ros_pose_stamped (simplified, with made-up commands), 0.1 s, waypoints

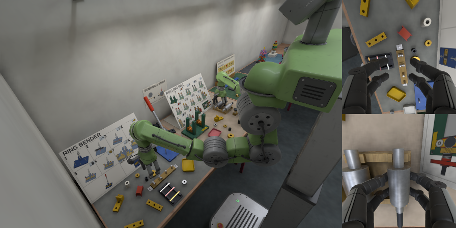R 570 -438 25, 0 0 -100, 100 0 0, 30, tips 18 -22 146, 18 23 146, -18 23 146, -18 -22 146. L 417 432 145, 0 0 -100, 98 -17 0, 43, tips 18 29 147, 18 -29 147, -18 -29 147, -18 29 147. Base. Camera -61 698 841, 61 -55 -58, -71 -71 -7
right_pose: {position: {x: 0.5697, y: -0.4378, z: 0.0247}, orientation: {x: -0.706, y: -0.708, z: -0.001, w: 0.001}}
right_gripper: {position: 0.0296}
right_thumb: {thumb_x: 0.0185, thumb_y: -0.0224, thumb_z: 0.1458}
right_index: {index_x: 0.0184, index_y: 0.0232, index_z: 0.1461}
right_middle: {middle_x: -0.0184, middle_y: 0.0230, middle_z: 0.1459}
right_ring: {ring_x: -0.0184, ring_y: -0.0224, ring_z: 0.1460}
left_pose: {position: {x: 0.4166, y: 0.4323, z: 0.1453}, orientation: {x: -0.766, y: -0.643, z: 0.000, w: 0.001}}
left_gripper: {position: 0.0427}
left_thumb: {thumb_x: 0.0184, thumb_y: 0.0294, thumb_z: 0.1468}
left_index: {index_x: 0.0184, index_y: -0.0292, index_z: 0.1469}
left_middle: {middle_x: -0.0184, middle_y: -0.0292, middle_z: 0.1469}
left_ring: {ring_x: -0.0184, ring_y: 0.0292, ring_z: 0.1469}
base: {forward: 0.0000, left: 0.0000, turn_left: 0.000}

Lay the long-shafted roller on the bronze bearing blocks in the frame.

right_pose: {position: {x: 0.5697, y: -0.4377, z: 0.0459}, orientation: {x: -0.706, y: -0.709, z: 0.001, w: 0.003}}
right_gripper: {position: 0.0146}
right_thumb: {thumb_x: 0.0185, thumb_y: 0.0032, thumb_z: 0.1338}
right_index: {index_x: 0.0184, index_y: -0.0150, index_z: 0.1256}
right_middle: {middle_x: -0.0184, middle_y: -0.0140, middle_z: 0.1269}
right_ring: {ring_x: -0.0184, ring_y: 0.0148, ring_z: 0.1257}
left_pose: {position: {x: 0.4162, y: 0.4331, z: 0.1451}, orientation: {x: -0.771, y: -0.637, z: 0.001, w: 0.001}}
left_gripper: {position: 0.0429}
left_thumb: {thumb_x: 0.0184, thumb_y: 0.0297, thumb_z: 0.1469}
left_index: {index_x: 0.0184, index_y: -0.0299, index_z: 0.1471}
left_middle: {middle_x: -0.0184, middle_y: -0.0299, middle_z: 0.1471}
left_ring: {ring_x: -0.0184, ring_y: 0.0299, ring_z: 0.1471}
base: {forward: -0.0008, left: 0.0004, turn_left: 0.000}
